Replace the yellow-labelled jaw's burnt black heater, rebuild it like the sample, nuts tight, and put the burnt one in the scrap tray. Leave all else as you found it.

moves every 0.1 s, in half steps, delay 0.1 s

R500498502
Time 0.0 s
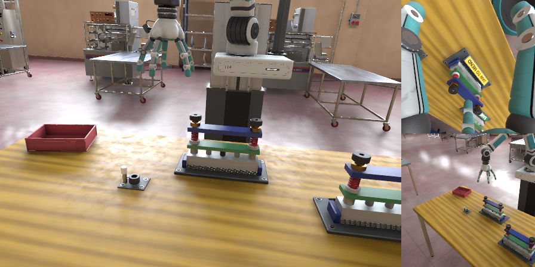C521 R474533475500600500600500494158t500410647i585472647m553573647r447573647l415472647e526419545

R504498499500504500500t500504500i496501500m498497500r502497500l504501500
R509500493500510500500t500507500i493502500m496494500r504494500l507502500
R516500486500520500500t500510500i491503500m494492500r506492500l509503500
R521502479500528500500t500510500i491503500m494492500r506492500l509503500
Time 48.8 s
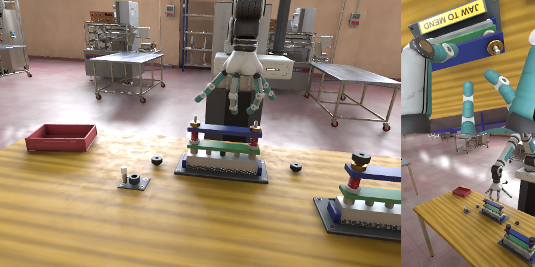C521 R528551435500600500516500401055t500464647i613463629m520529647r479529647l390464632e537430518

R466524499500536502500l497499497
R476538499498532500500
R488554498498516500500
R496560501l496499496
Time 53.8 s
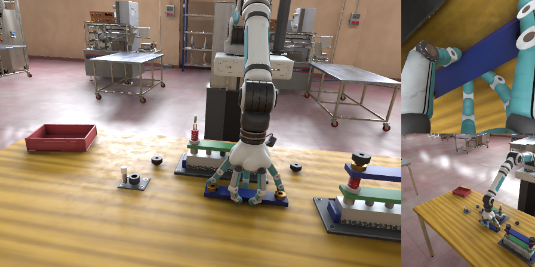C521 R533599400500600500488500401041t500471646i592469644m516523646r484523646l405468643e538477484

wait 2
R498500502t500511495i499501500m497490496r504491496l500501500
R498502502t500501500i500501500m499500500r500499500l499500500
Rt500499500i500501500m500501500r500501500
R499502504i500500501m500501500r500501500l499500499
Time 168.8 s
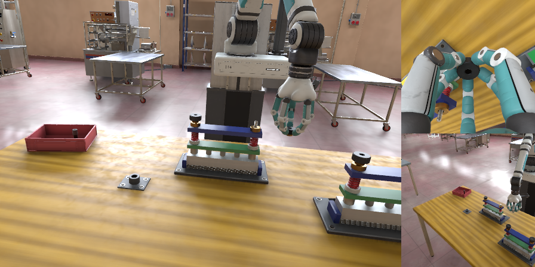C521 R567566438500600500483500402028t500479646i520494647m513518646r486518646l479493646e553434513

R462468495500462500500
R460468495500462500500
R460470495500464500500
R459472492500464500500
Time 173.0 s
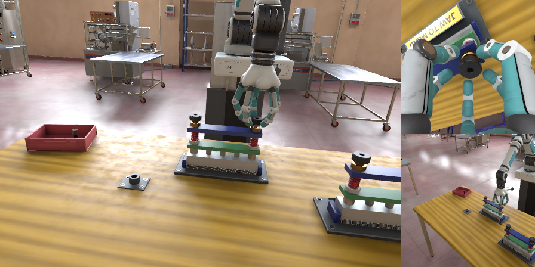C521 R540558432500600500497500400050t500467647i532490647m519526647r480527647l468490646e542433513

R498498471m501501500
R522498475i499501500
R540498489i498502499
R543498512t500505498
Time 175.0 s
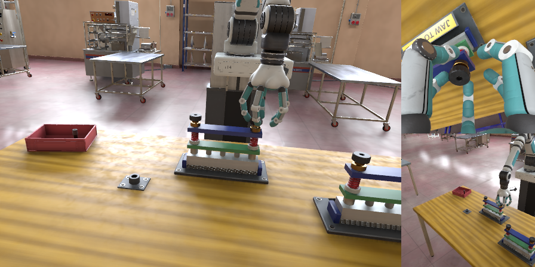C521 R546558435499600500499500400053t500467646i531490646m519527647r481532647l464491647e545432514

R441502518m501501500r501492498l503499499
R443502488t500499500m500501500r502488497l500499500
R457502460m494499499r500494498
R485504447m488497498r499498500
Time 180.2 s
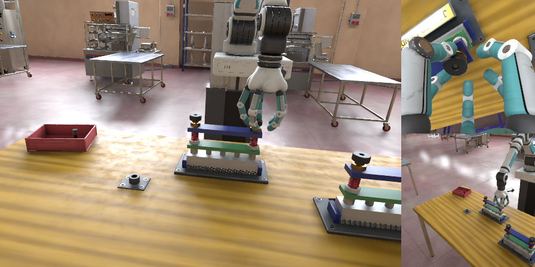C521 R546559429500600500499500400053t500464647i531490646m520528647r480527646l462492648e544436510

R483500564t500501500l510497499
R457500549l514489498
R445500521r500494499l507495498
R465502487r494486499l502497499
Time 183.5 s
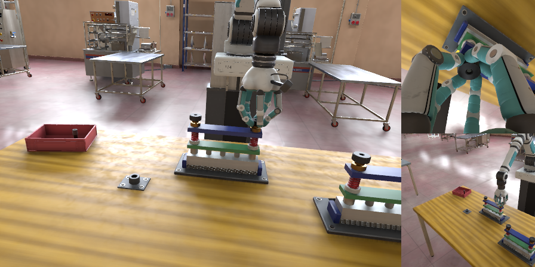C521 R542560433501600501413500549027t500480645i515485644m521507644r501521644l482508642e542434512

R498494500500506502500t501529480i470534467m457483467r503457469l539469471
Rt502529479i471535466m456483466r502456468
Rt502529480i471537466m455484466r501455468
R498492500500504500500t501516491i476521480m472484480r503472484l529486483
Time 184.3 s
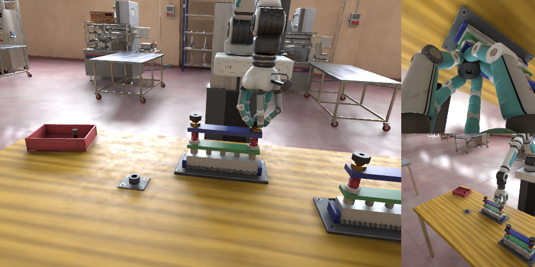C521 R542560433500600500413500549031t500477646i517483645m523508645r501523644l480509643e542434513

Rt500500499i501501499m500501499r499499499l500498499
Rt500496500i506500500m502505500r496502500l496495500
Rt500489500i512500501m501514501r489508500l490487501
R498488502t500486501i516503502m501517502r480509501l484484503
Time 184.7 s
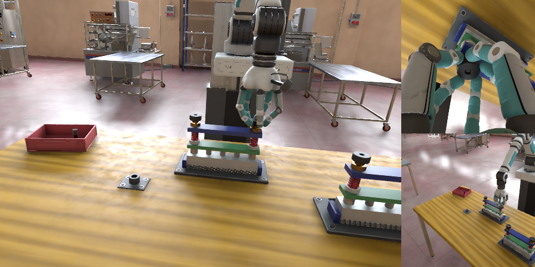C521 R541559432500600500413500549035t500475645i519484644m523511644r498525644l477507643e542434512

R498472502t500487501i516503502m501517502r482508502l484483503
R499454508498492500500t500489501i514502501m503515501r486506502l488489502
R499440520498480500500l494494501
R499434534500472500500t500497500m501506500r496502501
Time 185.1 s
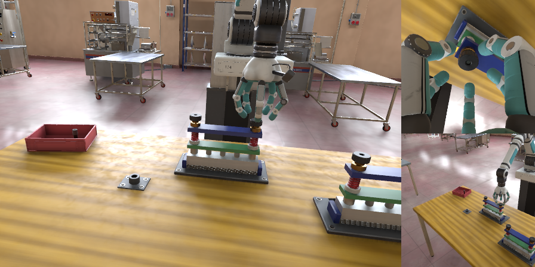C521 R542552433500600500411500546065t500458647i538487646m525531647r478534646l461488646e543431516

R500434546502468500500
R501442555502468500500
R500450557500468500500r499500500
R499460550500474500500
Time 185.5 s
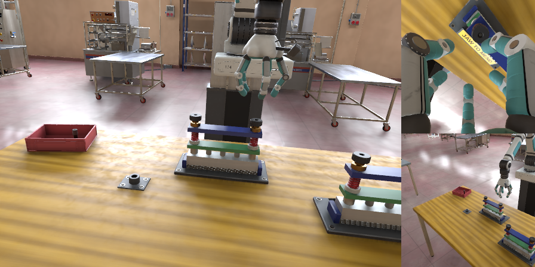C521 R542539443500600500403500524070t500457646i541486646m525535647r475535647l459487646e543424528

R499472538502482500500
R499486522502490500500
R499494510
hold
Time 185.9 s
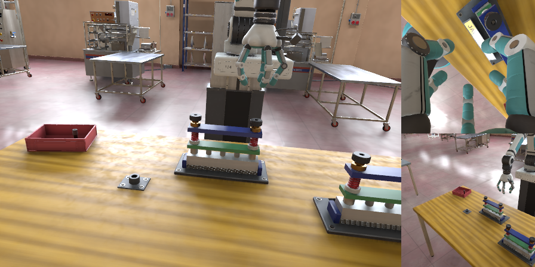C521 R542534450499600500401499512070t500457646i541486646m525535647r475535647l459487646e543420537

hold
hold
hold
hold
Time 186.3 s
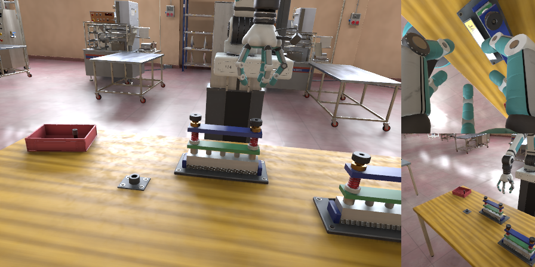C521 R542534450499600500401499512070t500457646i541486646m525535647r475535647l459487646e543419537

hold
hold
hold
hold
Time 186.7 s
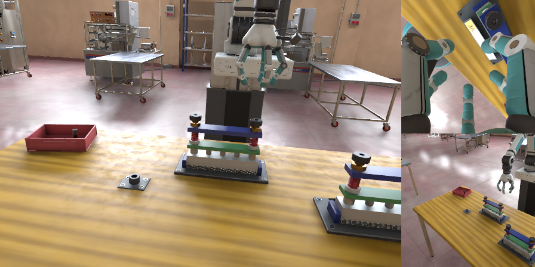C521 R542534450499600500401499512070t500457646i541486646m525535647r475535647l459487646e543419537

done
